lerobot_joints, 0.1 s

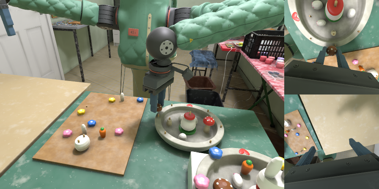R joints 114 52 -94 101 -73 102 -131, 754 -302 296, 0 0 -100, 0 -100 0, 110. L joints 113 48 -116 116 101 -76 131, 696 203 70, 0 -1 -100, 92 -38 0, 33. Torso joints 485. Camera 1185 274 406, -83 -21 -51, -25 97 1
{"right_j1.pos": 114.1, "right_j2.pos": 52.3, "right_j3.pos": -94.3, "right_j4.pos": 100.5, "right_j5.pos": -73.0, "right_j6.pos": 101.6, "right_j7.pos": -130.6, "right_grip.pos": 100, "left_j1.pos": 113.4, "left_j2.pos": 48.0, "left_j3.pos": -115.5, "left_j4.pos": 115.6, "left_j5.pos": 100.5, "left_j6.pos": -76.1, "left_j7.pos": 130.5, "left_grip.pos": 30, "t1.pos": 484.7}

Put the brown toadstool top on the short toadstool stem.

{"right_j1.pos": 114.1, "right_j2.pos": 52.3, "right_j3.pos": -94.3, "right_j4.pos": 100.5, "right_j5.pos": -73.1, "right_j6.pos": 101.6, "right_j7.pos": -130.6, "right_grip.pos": 100, "left_j1.pos": 113.6, "left_j2.pos": 50.5, "left_j3.pos": -116.0, "left_j4.pos": 114.3, "left_j5.pos": 100.3, "left_j6.pos": -76.8, "left_j7.pos": 134.9, "left_grip.pos": 24, "t1.pos": 484.8}
